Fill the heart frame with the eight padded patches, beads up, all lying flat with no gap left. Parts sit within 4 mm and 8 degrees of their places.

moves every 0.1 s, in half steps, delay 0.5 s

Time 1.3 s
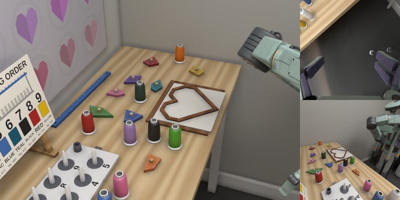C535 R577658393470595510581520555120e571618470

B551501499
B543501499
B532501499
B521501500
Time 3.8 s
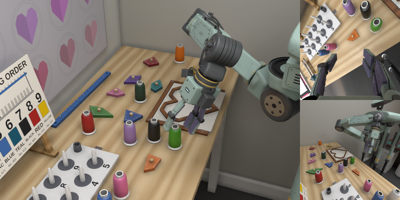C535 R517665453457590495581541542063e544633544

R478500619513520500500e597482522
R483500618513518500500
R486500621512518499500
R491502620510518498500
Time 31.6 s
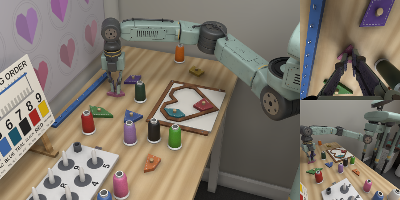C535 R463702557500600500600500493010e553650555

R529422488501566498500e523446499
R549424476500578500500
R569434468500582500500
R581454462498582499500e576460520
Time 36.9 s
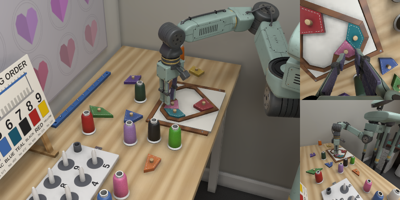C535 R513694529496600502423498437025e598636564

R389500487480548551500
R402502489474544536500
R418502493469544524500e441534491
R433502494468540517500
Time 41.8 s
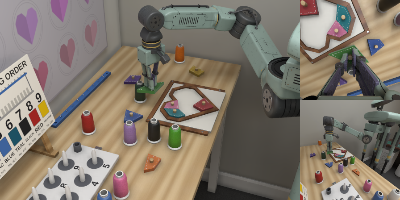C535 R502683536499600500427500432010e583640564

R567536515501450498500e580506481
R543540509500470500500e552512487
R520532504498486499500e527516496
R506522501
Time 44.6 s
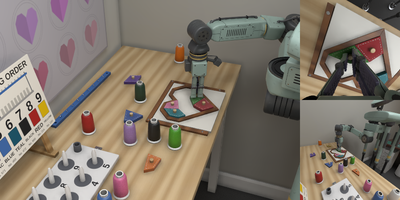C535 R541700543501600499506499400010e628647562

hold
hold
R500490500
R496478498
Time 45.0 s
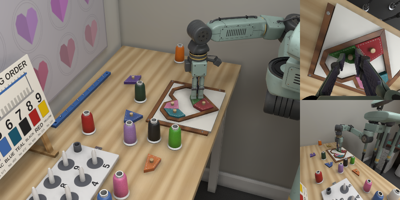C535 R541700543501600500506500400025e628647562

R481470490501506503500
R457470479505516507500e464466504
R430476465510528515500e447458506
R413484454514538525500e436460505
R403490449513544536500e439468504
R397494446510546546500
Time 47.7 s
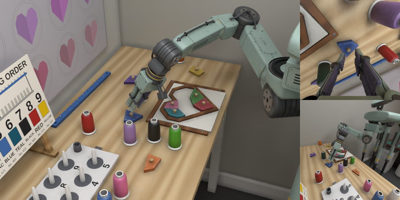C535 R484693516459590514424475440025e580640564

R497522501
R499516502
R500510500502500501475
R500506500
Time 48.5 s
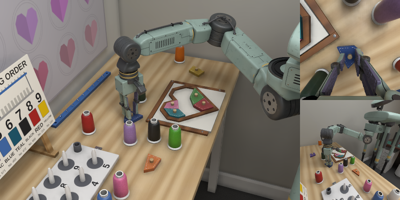C535 R480702518500600500419500441025e561644558

hold
hold
hold
hold
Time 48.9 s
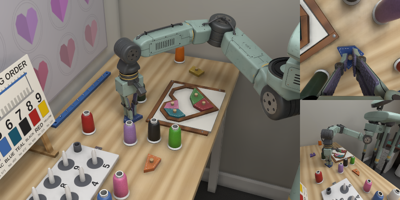C535 R480702517500600500419500441011e561644558

R500496500
R500490500500498500500
R500480500500490500500
R504472502500476500500
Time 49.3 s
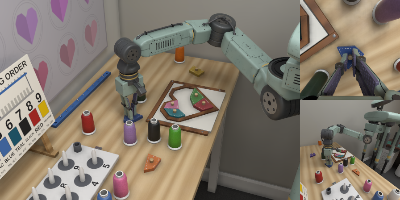C535 R480702518500600500419500441010e561644558

R511468508500454500500e513492505
R523466517500436500500e525490509
R538470527500426500500
R549476535501422498500
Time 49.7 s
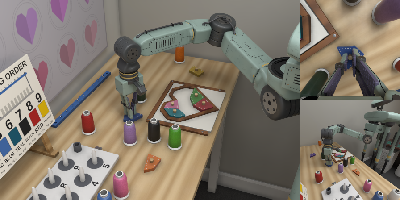C535 R480701517500600500420500440010e561644558

R557482542501418498500e558514524
R561486543499418497500e565512523
R562490544499420497500e566516521
R562494544501420498500e574494514
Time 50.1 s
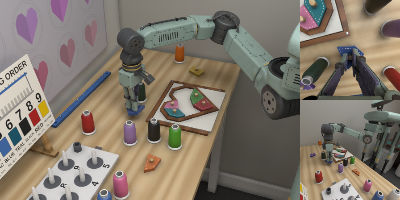C535 R483694520499600500447500415010e564642559

R562494544500420500500e578494512
R563496543500420500500e572506509
R564498545501420498500e575496504
R564500545501420498500e572496500
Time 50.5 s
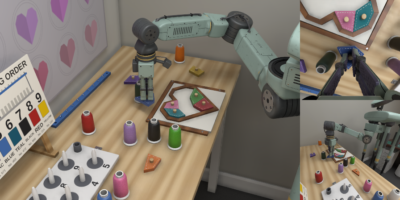C535 R496690529500600500505500400010e576644564

R562500544501418498500e577488496
R557502542498420499500e569496494
R555504538498420499500e559512495
R548506534500418500500e557502491
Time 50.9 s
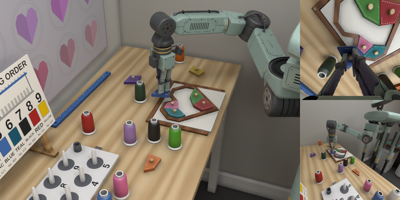C535 R510689538499600500561500420010e592645567

R540510528503422499500e548498491
R533512522501428498500e536516496
R521516516500444500500e521524500
R510518507500464500500
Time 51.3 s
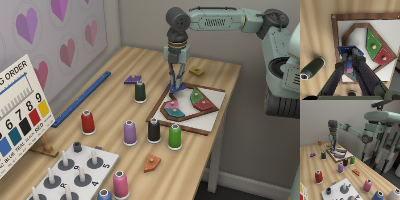C535 R523689548500600500595500469010e609644566

R504516502501482498500
R502510501
R500506500
hold
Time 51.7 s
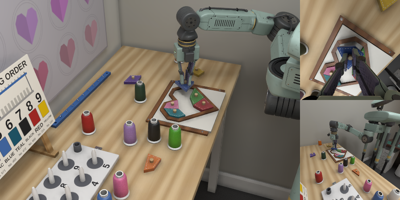C535 R531692553500600500597500523010e619646565

hold
hold
R499502502
R499506502
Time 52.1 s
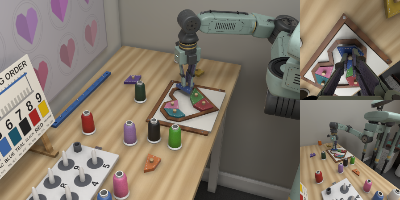C535 R532694554501600500594499534010e620649565

R500510500499498502500
R500510500
R500510500500500500500
R500512500
R500514500
R502512501
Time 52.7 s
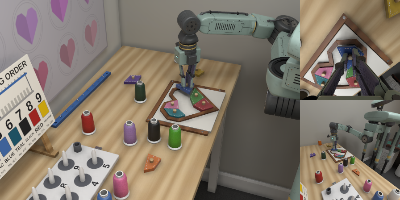C535 R532695554500600500594500534010e620650565

R502508501
hold
R500502500
hold
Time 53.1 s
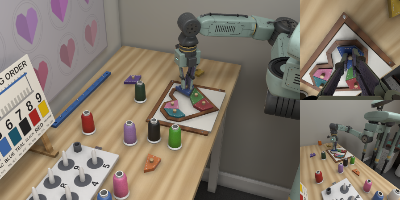C535 R532698554500600500594500534010e621652565

hold
hold
R500500500500500500515
hold
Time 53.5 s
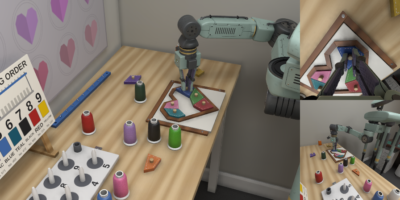C535 R532700554500600500594500534010e621653565

hold
hold
hold
hold
hold
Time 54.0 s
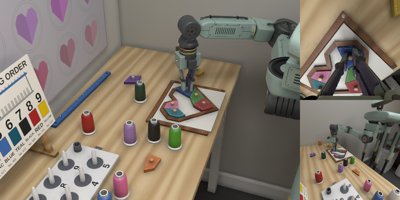C535 R532700554500600500594500534012e621653565

hold
R500488500
R498472499502498501500
R492450489505494503500e495468497
R485436474508488506500e490462497
R465434446515476515500e478464499
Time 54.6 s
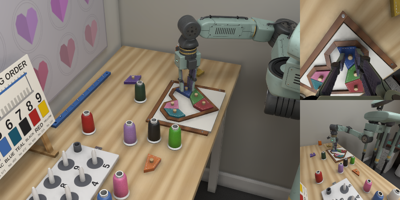C535 R532700554500600500594500534025e621653565

R450442419520466522500e463468501
R442458397523460526500e453472503
R443474390522460527500e451478503
R445484382520458531500
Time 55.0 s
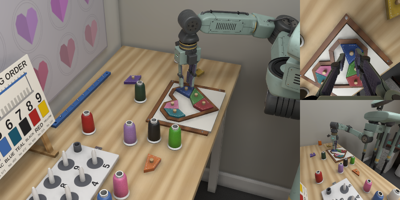C535 R531692553498600502593501537025e620649565

R450490385516460529500
R454496381510458523500e428492500
R457500380503458515500e419488495
R461504377501458507500e404486490
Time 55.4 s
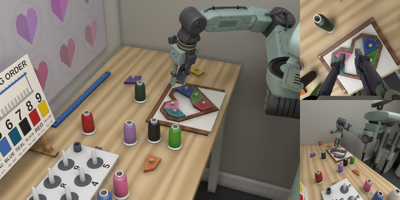C535 R520681534480597515580507560025e613642565

R466506380501460503500e398484482
R471510376500458500500e393486475
R475514376500458500500e394490469
R482520384502458501500e403494465
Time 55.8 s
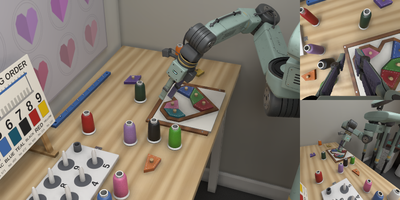C535 R510679509458589516556512582025e599639565

R487528396504460500500e411498462
R493536419506462501500e431506468
R496538444508464502500e452512479
R498534470506474501500e473512490
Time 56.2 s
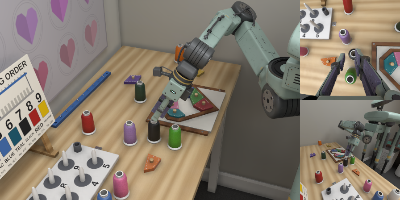C535 R503681483453588503528512595025e577635561

R499524488504484500500
R499512497502492501500
hold
hold
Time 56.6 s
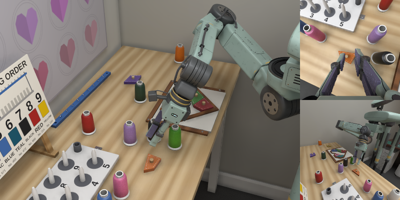C535 R501687462454588493499507600025e557633553

hold
R497504501502500488500
R496510500506500472500
R492518498511500454500
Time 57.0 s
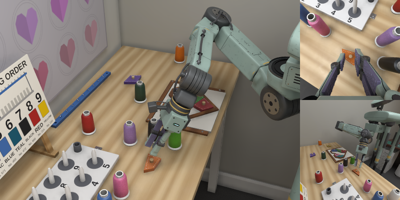C535 R500692459454588491488504599025e553635552

R489524499513500441500
R490528497509500448500
R494530499507500465500
R498528499505500482500
R500522500e492506494
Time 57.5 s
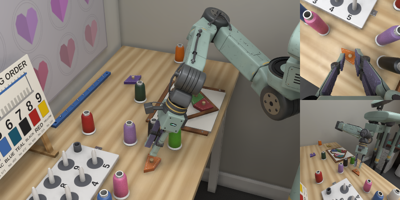C535 R500693459463592493489503599025e551635550

R500516500e500502500
R500510500499500502475e502500501
hold
hold
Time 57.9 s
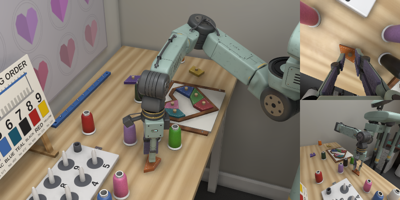C535 R498698459498600499489500599025e538638541

hold
hold
hold
hold
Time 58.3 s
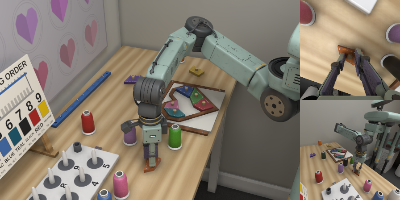C535 R498702459500600500489500599025e537639540

hold
hold
hold
R500490500
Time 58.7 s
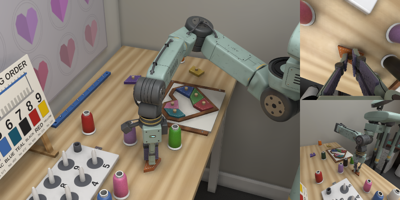C535 R498702459500600500489500599011e537639540

R499474502500502500500
R501450507500512500500
R506430519500524500500e524462506
R515418544500544500500e550452522
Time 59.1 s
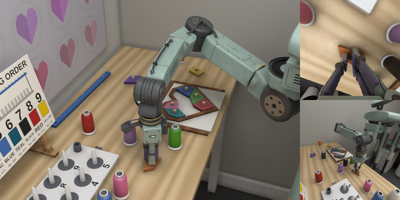C535 R498702459500600500489500599010e537639540

R523418571501562498500e562480542
R530432597501574498500
R533454613501578498500
R537472619501578498500e614482554
